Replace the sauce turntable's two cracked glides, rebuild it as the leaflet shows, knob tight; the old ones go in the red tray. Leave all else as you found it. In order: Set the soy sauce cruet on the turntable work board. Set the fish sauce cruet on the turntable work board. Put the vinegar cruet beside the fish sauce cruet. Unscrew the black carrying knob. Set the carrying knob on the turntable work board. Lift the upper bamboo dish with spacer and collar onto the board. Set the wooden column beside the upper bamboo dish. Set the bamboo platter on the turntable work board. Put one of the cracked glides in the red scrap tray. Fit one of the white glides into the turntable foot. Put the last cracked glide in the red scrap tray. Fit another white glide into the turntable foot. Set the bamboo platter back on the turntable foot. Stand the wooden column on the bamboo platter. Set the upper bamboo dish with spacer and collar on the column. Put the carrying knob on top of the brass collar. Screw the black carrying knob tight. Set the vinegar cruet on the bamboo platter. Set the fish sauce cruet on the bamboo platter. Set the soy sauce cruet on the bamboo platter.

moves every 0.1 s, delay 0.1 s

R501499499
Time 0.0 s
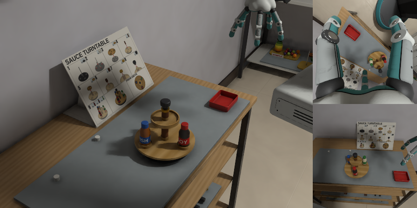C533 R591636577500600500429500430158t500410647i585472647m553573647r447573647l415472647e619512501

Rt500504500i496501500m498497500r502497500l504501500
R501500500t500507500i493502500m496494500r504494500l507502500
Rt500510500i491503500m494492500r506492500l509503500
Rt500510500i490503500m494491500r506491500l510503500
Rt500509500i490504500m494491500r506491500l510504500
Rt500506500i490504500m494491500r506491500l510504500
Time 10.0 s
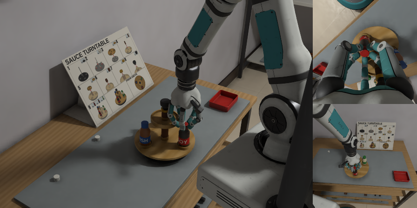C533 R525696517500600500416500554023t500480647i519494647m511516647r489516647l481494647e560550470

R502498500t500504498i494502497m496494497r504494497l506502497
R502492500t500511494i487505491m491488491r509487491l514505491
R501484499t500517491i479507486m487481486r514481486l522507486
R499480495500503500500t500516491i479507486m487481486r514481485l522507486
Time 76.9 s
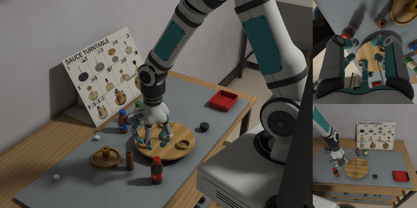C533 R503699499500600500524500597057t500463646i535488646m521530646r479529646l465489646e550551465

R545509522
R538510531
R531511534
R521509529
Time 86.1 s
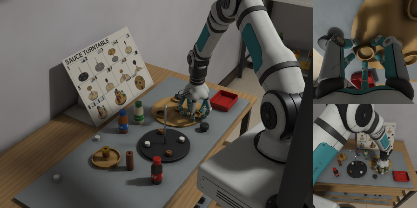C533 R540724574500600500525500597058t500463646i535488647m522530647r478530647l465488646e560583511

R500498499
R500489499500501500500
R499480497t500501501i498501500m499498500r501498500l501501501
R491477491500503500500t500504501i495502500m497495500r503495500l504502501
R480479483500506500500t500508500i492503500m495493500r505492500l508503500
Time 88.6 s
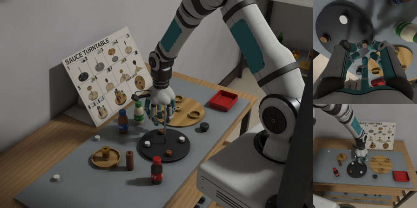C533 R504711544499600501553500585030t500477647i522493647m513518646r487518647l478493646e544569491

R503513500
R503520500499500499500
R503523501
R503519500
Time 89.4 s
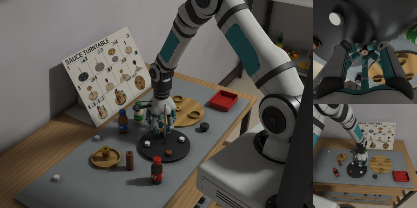C533 R505722544500600500553500585025t500480647i520494647m513517646r488516647l480494647e540577497

Rt500506500i494502500m497497500r503495500l505501500
Rt500506499i494502499m497497500r503495499l505501500
Rt500501499i499500499m498496500r504495499l505502500
R502499500t500502499i496501499m500499500r502498499l501500500
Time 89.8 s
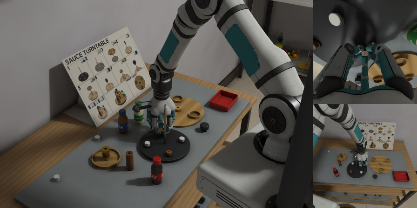C533 R505723544500600500553500585017t500484648i516495648m510514647r490513648l484495647e540577496

R503493502t500507497i491502496m497495497r505493496l506502497
R506486504t500512494i485505492m493491493r508489492l511504493
R516485513t500514493i481506489m491488491r510486490l515505491
R527488522t500513493r510486490l514505491
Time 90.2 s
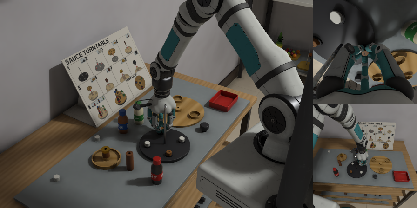C533 R507719545500600500553500585015t500485647i515496648m509513646r491512647l486495647e543574496

R535491529l514504491
R539493532
R541494534
R541495534
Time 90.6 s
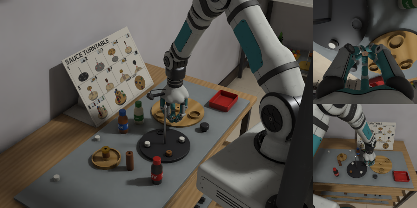C533 R522716559500600500553500585014t500485647i515496647m509513646r491512647l486495646e552574502

R540496533
R540496533
R541496534
R541496534
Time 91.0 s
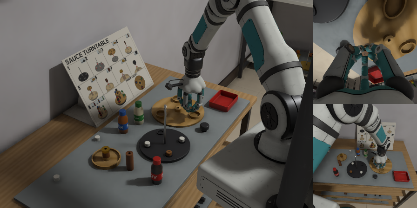C533 R539714574500600499553501585014t500485647i515496647m509513646r491512647l486495646e562578508

R540497533
R540497533
R540497533
R540497533
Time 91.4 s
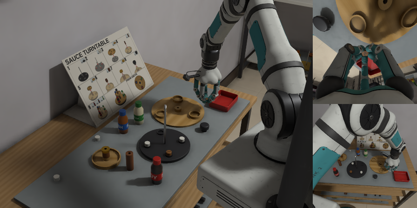C533 R556713589500600499553501585014t500485647i515496647m509513646r491512647l486495646e571584514

R539498532
R536498529
R527498522i482504489l513504492
R518498515
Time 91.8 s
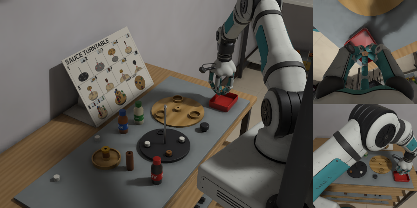C533 R572713603500600499553501585014t500485647i515496647m509513646r491512647l486495646e578593520

R509499507
hold
hold
hold
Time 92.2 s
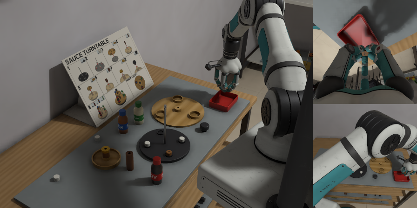C533 R576713606500600499553500585014t500485647i515496647m509513646r491512647l486495646e579594521

hold
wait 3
R500506498
R500513497i482503490m493488493r511487490
R500519497
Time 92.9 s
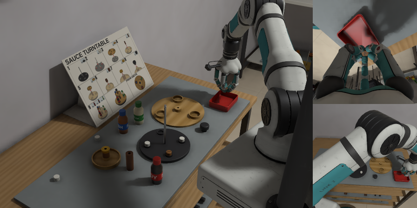C533 R576715606500600499553500585014t500485647i515496647m509513646r491512647l486495646e579596521

R501520498
R501519498501500501500
R500514499t500509495i486503492m495491494r508490493l510503494
R500507499t500503498i495501498m498497498r503496498l504501498
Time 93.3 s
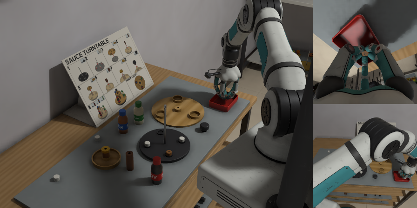C533 R576723606499600500553500585014t500485647i515496647m509513646r491512647l486495646e579601523

Rt500499500i501500500m500501500r500501500l499500500
hold
Rm500501500r500501500l499500500
R500499498t500499500i500500499m501500500r499501500
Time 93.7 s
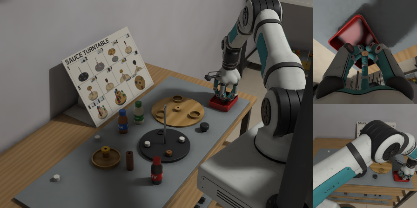C533 R576725606499600500553500585018t500483648i517495648m510514646r490514647l484495647e579601523

Rt500497499i502499499m502502499r498502499l497499499
Rt500496499i503498499m502503499r498503499
Rt500497500m502502500r499502500
Rm500501500r499501500
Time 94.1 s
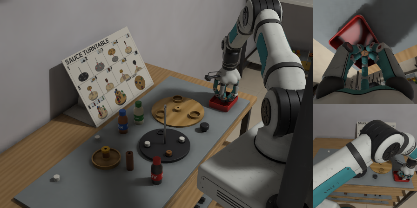C533 R576725605499600500553500585023t500480647i518494647m512516645r489516647l482494646e579601523

Ri503499501m499499501l499500501
Rm499498500
Rm499498500
Ri503500501l499500501
Ri504500501
R500497499
R500488499i504500502
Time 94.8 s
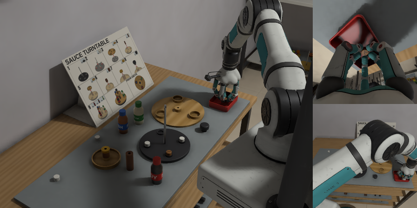C533 R576724605499600500553500585023t500479647i520494647m511515646r488516647l482494646e579601523

R499478498t500499499i505499501m501501500r499502500l497499500
R495467496t500497499i502499500m502503500r498503500l497499500
R489461493i500499499l497499500
R478460488t500498500m502503501
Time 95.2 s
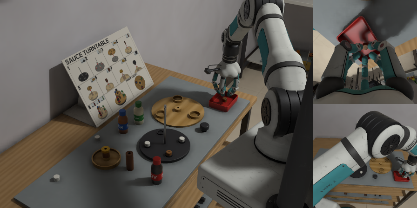C533 R574712604499600501553500585028t500477646i523493647m512517646r487518647l479493646e578592519

R468465482499499499500i499500499
R460470479
R456475477500499500500
R455480476
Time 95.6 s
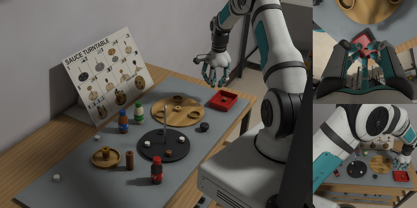C533 R557699596500600500552499585030t500476647i522493646m513518647r486519647l479493647e571580511

R454484475500499501500
R453487474
R452488474499499500500
R452490475499498500500
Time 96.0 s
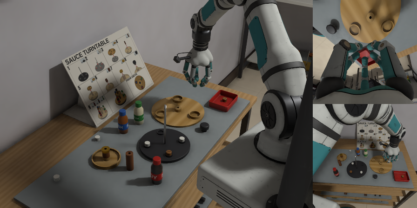C533 R537693585500600501551500586030t500476647i522493646m513518647r486519647l479493647e562573504

R452493475
R452495474
R452496474500499501500
R452497474
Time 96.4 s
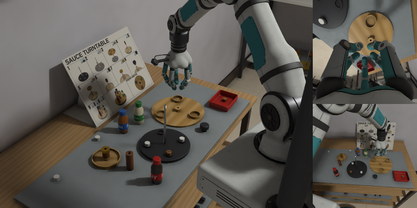C533 R516691574500600500550500587030t500476647i522493646m513518647r486519647l479493647e553570498

R452498475500499500500
R452500475500499500500
R452501475
R453503475500499501500
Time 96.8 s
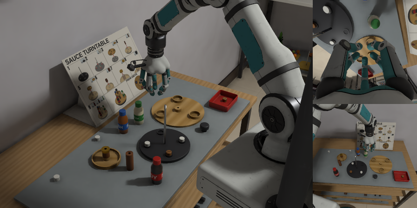C533 R494691562500600501549499587030t500476647i522493646m513518647r486519647l479493647e544571493

R453504475
R453506474499499501500
R452507475500498501500
R453511476
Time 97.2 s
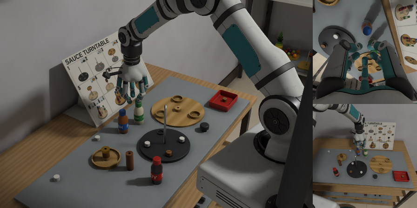C533 R473694551500600500547500588030t500476647i522493646m513518647r486519647l478493647e533575490

R454513476500499500500
R456516476
R458520477500499501500
R463526480
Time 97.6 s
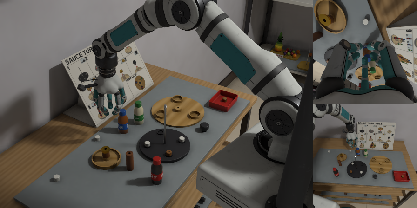C533 R453701541500600500546499589030t500476647i522493646m513518647r486519647l478493647e522585487

R470529484500499501500
R481526490
R492520496
R498511499
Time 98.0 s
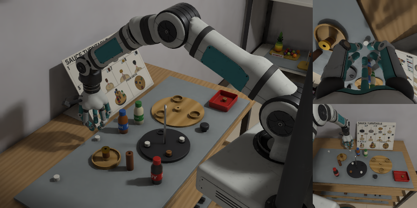C533 R444713536500600500545500589030t500476647i522493646m513518647r486519647l478493647e515595486

R501503499
hold
hold
hold
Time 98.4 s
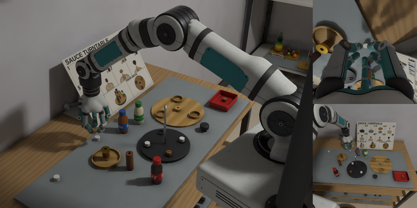C533 R444714535500600500545500589030t500476647i522493646m513518647r486519647l478493647e515596486

hold
R502499501
R503499501
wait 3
R501505501
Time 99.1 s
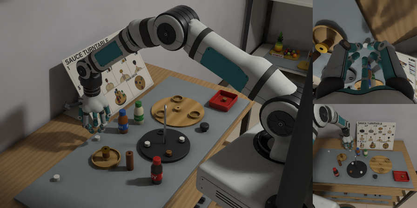C533 R444714536500600500545500589030t500476647i522493646m513518647r486519647l478493647e515596486

R502513502500499500500
R502521503
R502523503
R502518502
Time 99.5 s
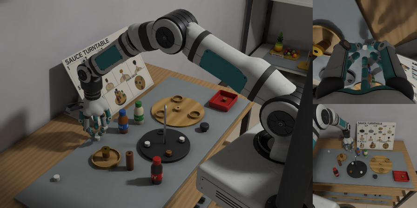C533 R444721537500600500544500590030t500476647i522493646m513518647r486519647l478493647e513602488

R502511500t500502500i499500500m499498500r501498500l502500500
R501506500t500505500i496501500m497496500r503496500l505501500
R501502500t500505500r503496500
R501500500t500505500i495501500m497495500r503496500l505502500
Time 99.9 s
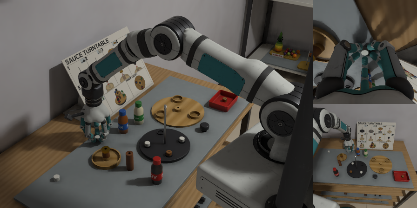C533 R444726537500600500544500590025t500479647i520493647m512516647r488517647l481493647e513604488

Rt500505500i495502500m497495500r503495500l505502500
Rt500505500i495502500m497495500r503496500l505502500
Rt500501500i495502500m499499500r504495500l501501500
Rt500502499i498501499m498497498r502498498l503501498
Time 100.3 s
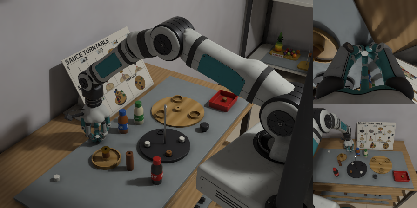C533 R444726537500600500544500590017t500484647i516495647m510513648r490513648l484495648e513604488

Rt500506497i493502496m494492495r505493495l509503495
R502498500t500511494i488504492m491487491r508489491l514505492
R503490499t500512493i485505490m489485489r510486490l517506490
R505481498499501500500m489486490
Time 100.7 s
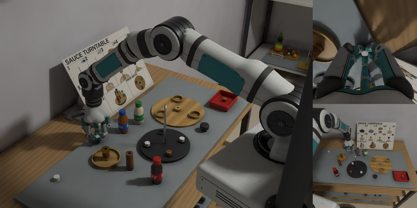C533 R445725537500600500544500590014t500485647i515495646m509512647r491512647l485495647e513603488

R514473493500502500500i486505492
R526471489500504500500
R537472488500504500500i486504492
R544478490499504500500
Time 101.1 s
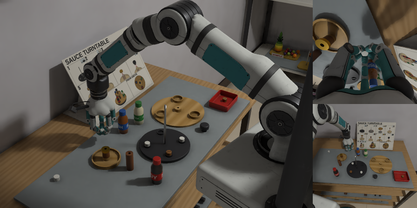C533 R454713533500600500548500588014t500485646i515495646m509512647r491512647l486495647e520587485

R548486496499504500500
R550493503500505499500
R550499511500505499500
R548504517500504499500
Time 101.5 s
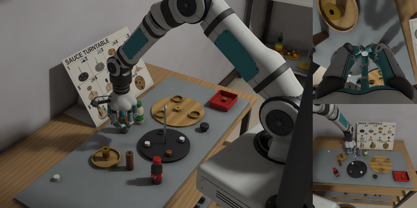C533 R475710534500600500554500584014t500485646i515495646m509512647r491512647l486495647e530575486

R546509521500504500500
R544511521500504500500
R544510517500504500500
R543509511500504499500
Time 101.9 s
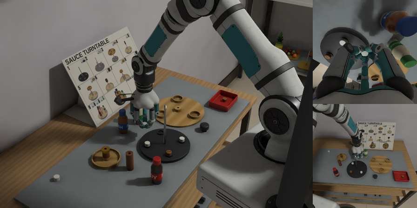C533 R494715543499600500559500581014t500485646i515495646m509512647r491512647l486495647e538574492

R535506505500503499500
R523503501500502500500
R511500500
R504499499
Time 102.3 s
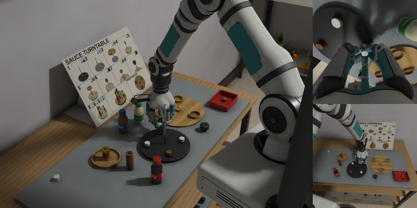C533 R505716545499600500562501579014t500485646i515495646m509512647r491512647l486495647e542573494

hold
hold
hold
hold
R501506499
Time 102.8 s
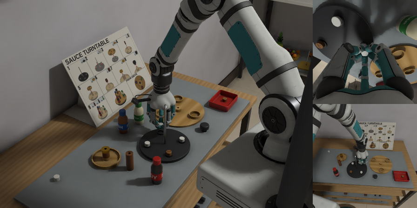C533 R505716545500600500562500579014t500485646i515495646m509512647r491512647l486495647e542573494

R502513498
R502513498
R501509499501500500500
R501506499
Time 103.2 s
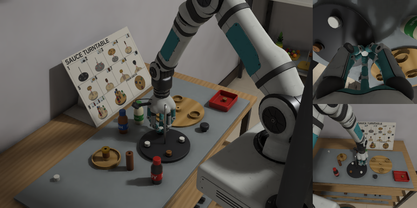C533 R505722544500600500562500579014t500485646i515495646m509512647r491512647l486495647e541576496

R501505499
hold
hold
Rt500508496i490504494m493490494r507490494l512504493
Rt500503499i496501498m497497498r502497498l504501498
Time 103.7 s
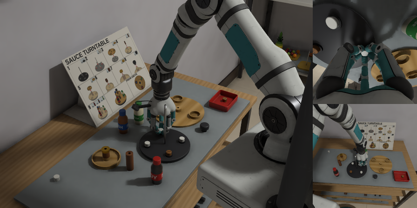C533 R505722544500600501562499579014t500484646i514495646m509512646r491512646l485495647e540576496

Rt500499500i501500500m500501500r500501500l499500500
Rm501501500r500501500
Ri501500500r500501500
Rt500500499m501502500l500500499
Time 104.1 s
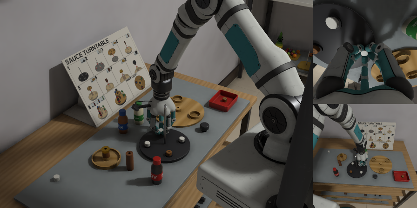C533 R505723544500600501562499579017t500482647i516494646m509512646r490513647l483494648e540577496

Rt500498500i503499500m503503501r498503500l498500500
Rt500494499i507498500m506508501r496505499l494499499
R501500500t500493499i506498500m507509502r497505500l493499499
Rt500496500i504499500l496499499
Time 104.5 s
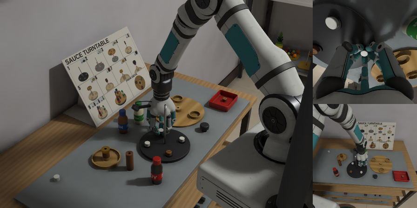C533 R505723544500600501562499579024t500479646i519493646m511515646r488516646l480493647e540577497

Rt500499500m501502500
Rt500501500m499499500
Rt500501500
hold
hold
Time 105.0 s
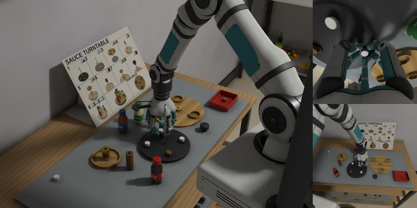C533 R505723544500600500562500579030t500477646i522493646m514519647r487518647l477493646e540577497

R501490500
R502480501
R505469506
R509461511
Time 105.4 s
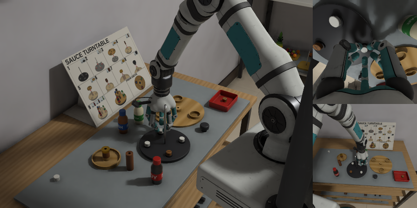C533 R506715545500600501562499579030t500477646i522493646m514519647r487518647l477493646e543572494

R515456512
R520456508
R525461499
R528467490
